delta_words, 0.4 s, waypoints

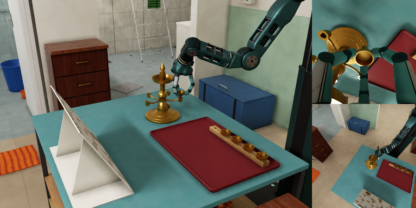R 110 549 1393, -4 100 0, 45 2 -89, 34, tips 0 -26 152, 22 13 152, -21 12 152. Base. Camera 677, 0 40 92, 100 1 0

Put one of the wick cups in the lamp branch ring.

R down 12 close 15t500525488i469481480m530483481
